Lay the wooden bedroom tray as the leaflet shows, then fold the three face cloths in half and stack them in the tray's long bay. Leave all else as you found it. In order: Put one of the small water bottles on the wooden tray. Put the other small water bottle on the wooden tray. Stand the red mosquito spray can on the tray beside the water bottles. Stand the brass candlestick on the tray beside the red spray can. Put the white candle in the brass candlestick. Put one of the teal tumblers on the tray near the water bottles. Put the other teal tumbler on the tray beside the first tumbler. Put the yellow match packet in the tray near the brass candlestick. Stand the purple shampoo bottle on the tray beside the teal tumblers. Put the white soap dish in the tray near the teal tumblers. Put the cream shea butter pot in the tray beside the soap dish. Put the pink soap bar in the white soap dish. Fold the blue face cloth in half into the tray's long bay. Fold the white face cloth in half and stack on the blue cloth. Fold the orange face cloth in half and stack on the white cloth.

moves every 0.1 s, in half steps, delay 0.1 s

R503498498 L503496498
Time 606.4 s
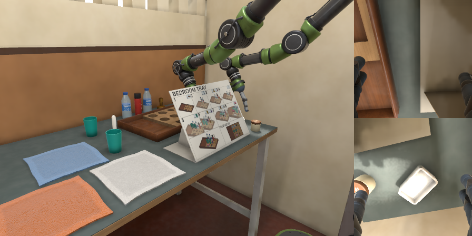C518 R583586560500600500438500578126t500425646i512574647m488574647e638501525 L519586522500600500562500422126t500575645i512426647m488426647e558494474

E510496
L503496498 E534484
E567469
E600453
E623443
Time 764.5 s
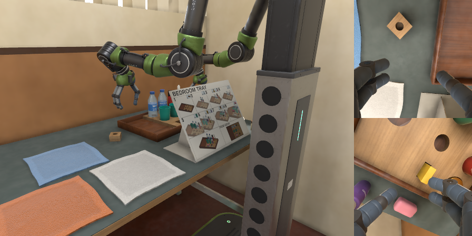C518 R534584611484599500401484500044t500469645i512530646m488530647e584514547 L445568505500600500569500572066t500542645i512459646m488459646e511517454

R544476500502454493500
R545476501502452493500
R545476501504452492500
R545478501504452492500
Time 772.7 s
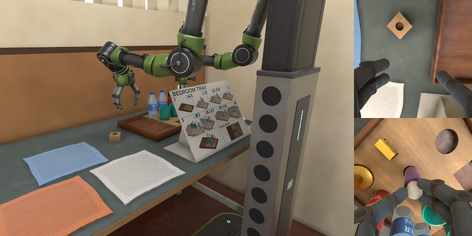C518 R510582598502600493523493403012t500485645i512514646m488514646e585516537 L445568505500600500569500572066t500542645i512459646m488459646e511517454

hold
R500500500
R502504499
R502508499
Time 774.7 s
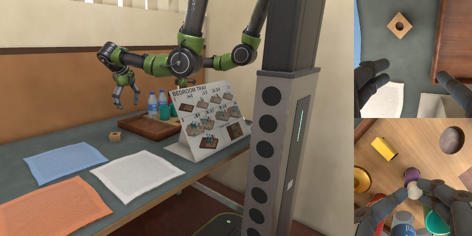C518 R510587599502600493523493403012t500485645i512514646m488514646e584516538 L445568505500600500569500572066t500542645i512459646m488459646e511517454

Rt500509497m500491496
Rt500506498i500493497m500493497
Rt500502499i500498499m500498499
Rt500499500i500501500m500501500
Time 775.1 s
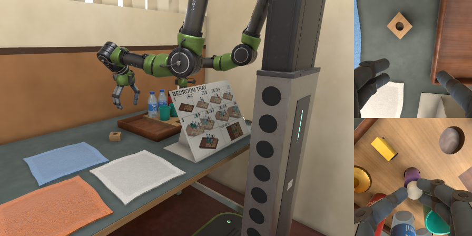C518 R510587599502600493523493403013t500484645i512514646m488514646e584516538 L445568505500600500569500572066t500542645i512459646m488459646e511517454

Rt500498500i500503500m500503500
Rt500497500i500504500m500504500
Rt500496500i500505500m500505500
Rt500491500i500511500m500510500
Ri500508500
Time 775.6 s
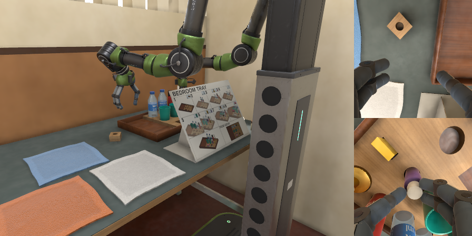C518 R510587599502600493523493403024t500479645i512520646m488520646e584516538 L445568505500600500569500572066t500542645i512459646m488459646e511517454

Rm500506500
Rt500497500
R503496500
R503488500
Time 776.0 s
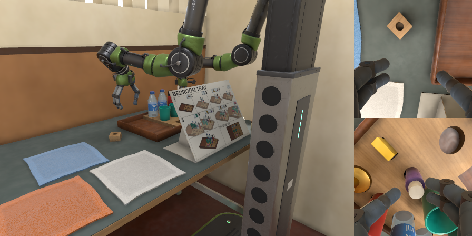C518 R510587599502600493523493403036t500473645i512526646m488526646e584516538 L445568505500600500569500572066t500542645i512459646m488459646e511517454

R503476500
R502462499
R503452497
R503460497
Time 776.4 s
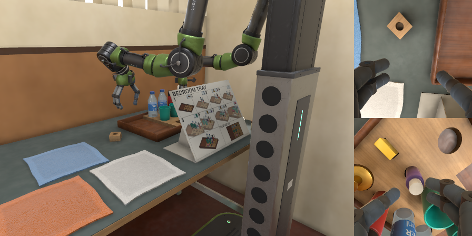C518 R510582599502600493523493403036t500473645i512526646m488526646e584516537 L445568505500600500569500572066t500542645i512459646m488459646e511517454

hold
hold
hold
hold
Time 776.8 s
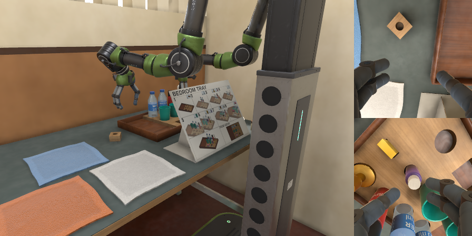C518 R510580599502600493523493403036t500473645i512526646m488526646e585516537 L445568505500600500569500572066t500542645i512459646m488459646e511517454

R517492499500508500500t500494500i500506500m500506500
R533484496500516500500t500486500i500514500m500514500
R559476493501528502500t500486500i500515500m500514500
R579470492503536500500t500497500i500503500m500503500
R592472491503542500500t500494500i500506500m500506500
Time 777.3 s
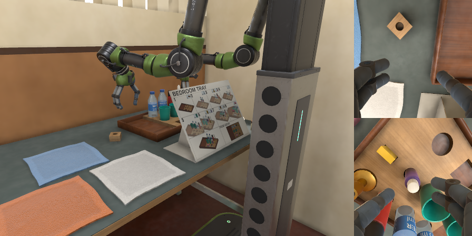C518 R515578598501600494515493401060t500461645i512538647m488538646e589517535 L445568505500600500569500572066t500542645i512459646m488459646e511517454

R594476495502544499500t500488500i500512500m500512500
R591486497500546497500t500478500i500522500m500522500
R587496501500546497500t500480500i500521500m500520500
R585504502499546496500
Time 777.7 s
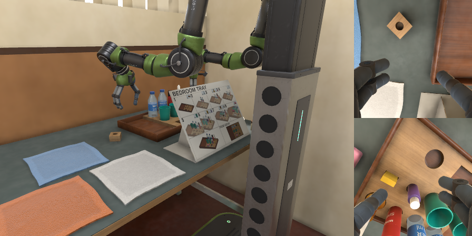C518 R529574598500600494491494401088t500447646i512552647m488552647e597518530 L445568505500600500569500572066t500542645i512459646m488459646e511517454

R583508504501546494500
R583510504499546496500
R585512505501546494500
R585514505499546496500
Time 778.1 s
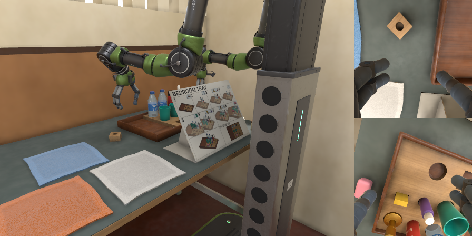C518 R543576598500600494464494407106t500438645i512561647m488560647e601519527 L445568505500600500569500572066t500542645i512459646m488459646e511517454

R583512506499546496500
R583512506499546496500
R585512505499546496500
R582512502501546494500
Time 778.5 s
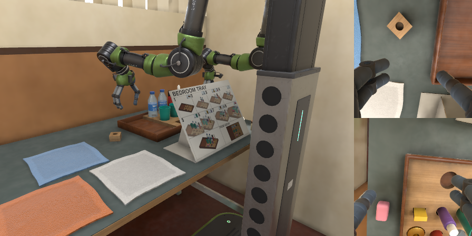C518 R554578599501600493445495416106t500438645i512561647m488560647e604519525 L445568505500600500569500572066t500542645i512459646m488459646e511517454

R581514500501546494500
R576514491499546496500
R571516482499546496500
R564516470497546497500
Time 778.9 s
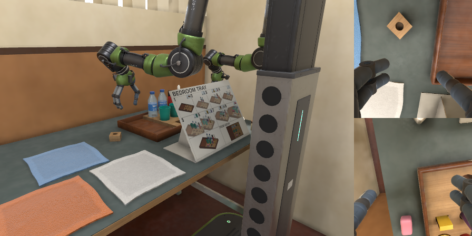C518 R567580599501600492425496435106t500438645i512561647m488560647e606519523 L445568505500600500569500572066t500542645i512459646m488459646e511517454

R558516460496546495500
R550516451496546495500
R545516445496546495500
R543518439496546495500
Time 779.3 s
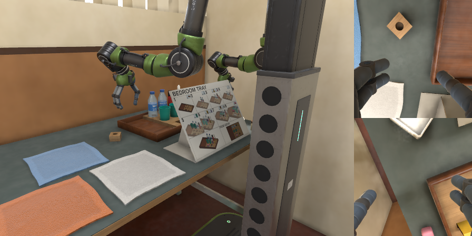C518 R575582593501600491412496452106t500438645i512561647m488560647e608519519 L445568505500600500569500572066t500542645i512459646m488459646e511517454

R543518436496546498500
R542518434496546498500
R542518434496546498500
R539518437495546497500
